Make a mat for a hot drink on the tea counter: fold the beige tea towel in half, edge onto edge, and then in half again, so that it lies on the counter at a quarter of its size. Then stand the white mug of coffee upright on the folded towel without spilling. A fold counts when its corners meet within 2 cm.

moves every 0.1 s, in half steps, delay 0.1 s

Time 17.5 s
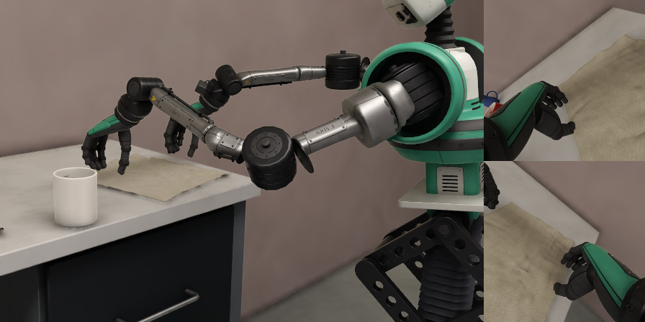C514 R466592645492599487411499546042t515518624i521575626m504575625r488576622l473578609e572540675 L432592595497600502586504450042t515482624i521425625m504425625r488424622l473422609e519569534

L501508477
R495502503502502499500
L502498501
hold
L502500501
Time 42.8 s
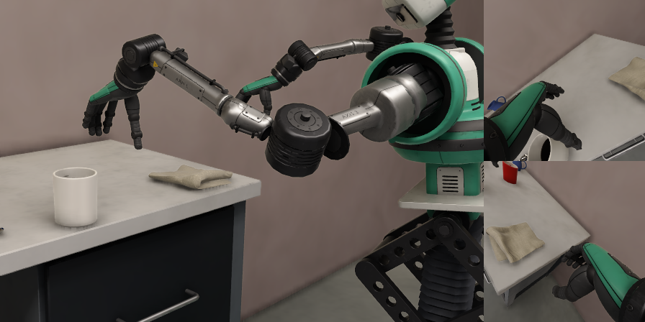C514 R509574649487598488402489519054t515512625i521581625m504581625r487582622l473583609e604524707 L443567562499599512576508435096t515513623i521394624m504394626r488393622l471396602e529552501

R458508417508476500500 L471502450495444496500
R458508417508476500500 L472504448493444496500
R458512417508476500500 L472506448493444496500
R458514418508476500500 L471504450492446498500
R459520421508478500500 L474506453492448498500
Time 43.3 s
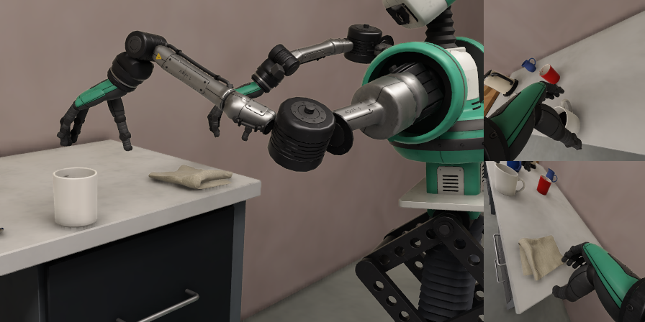C514 R498576626490599493401490496054t515512625i521581625m504581625r487582622l473583609e586523693 L436567547498600506598503481096t515513623i521394624m504394626r488393622l471396602e529550500

R466530433506480500500 L477504460492454498500
R472538446506482500500 L479504465495460496500
R480534463504486499500 L485502475497470497500
R487526475502490501500 L491502483496480499500
R493512488 L497500491498490499500
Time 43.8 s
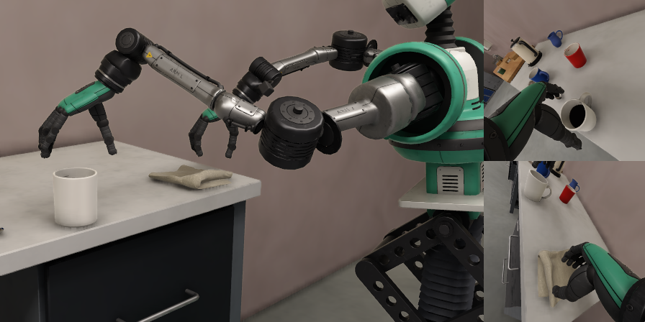C514 R489585610493600498403492478054t515512625i521581625m504581625r487582622l473583609e575527679 L429568536500600501598500521096t515513623i521394624m504394626r488393622l471396602e525550505

hold
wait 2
R500500500
hold
hold
Rt500501500
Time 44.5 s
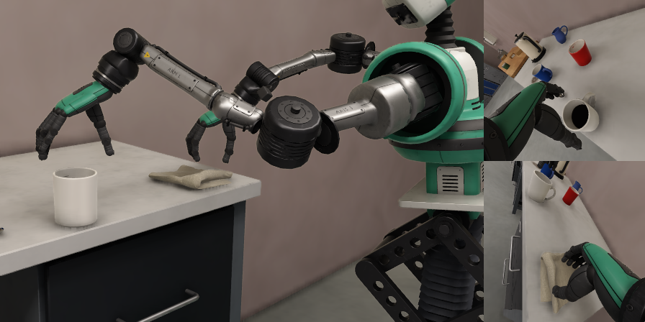C514 R488586608492600498403492476054t515512625i521581625m504581625r487582622l473583609e574528677 L429569535500600500597500525096t515513623i521394624m504394626r488393622l471396602e525550506

R502512501502498501500t500497500i500503500m500503500r500503500l500503500
R501532502502496499500
R503544503l500503500
R502546501500498500500l500501500
R502540501
